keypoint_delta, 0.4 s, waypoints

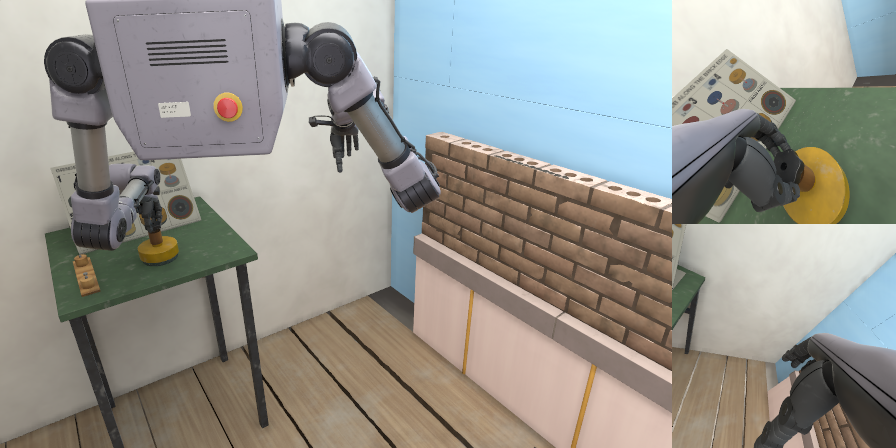R -7 448 1335, 1 100 4, -2 -4 100, 96, tips 15 -12 123, 26 105 124, 5 106 125, -16 106 122, -40 102 103. L -595 636 1346, -1 100 0, 4 0 -100, 41, tips 12 -18 124, 23 -74 125, 5 -75 125, -12 -42 56, -28 -39 51. Base. Camera 1607, -2 44 90, 100 4 0

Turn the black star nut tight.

R500500500500499500500499500 L500506498464500529536500471t507457484i498522494m500521493r500499500l500500500 B500500500
